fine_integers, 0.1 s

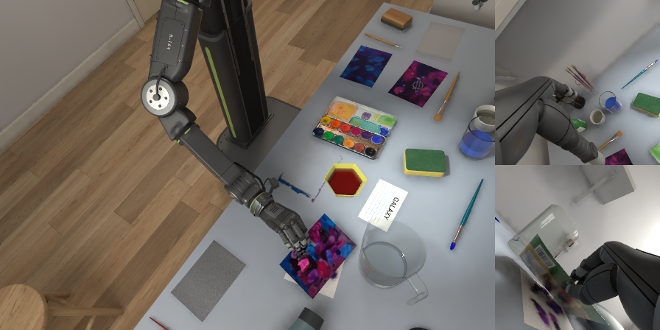R 517 -516 807, 75 -21 -62, 64 0 77, 0, tips 13 32 104, 18 43 106, 3 41 104, -11 38 102, -23 40 92. L 564 -27 1133, 0 0 -100, -100 0 0, 81, tips 13 10 103, 18 -89 104, 3 -90 105, -11 -90 102, -24 -88 86. Camera 662 -738 1596, -41 34 -84, 80 58 -15
51731,-51625,80663,17213,15474,5943,0,1324,3212,10410,1807,4302,10561,308,4115,10376,-1060,3826,10220,-2345,3964,9205,56416,-2687,113339,22212,-22215,-48,8060,1264,1033,10331,1775,-8904,10425,333,-8953,10525,-1055,-9012,10210,-2367,-8787,8574

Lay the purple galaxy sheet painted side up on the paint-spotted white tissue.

51543,-51676,79973,19277,16120,5653,8,1324,3174,10393,1912,4450,10561,309,4369,10371,-1057,4081,10215,-2345,4214,9206,56413,-2701,113338,22222,-22210,-26,8060,1264,1033,10331,1775,-8904,10426,333,-8953,10525,-1055,-9012,10210,-2367,-8787,8575
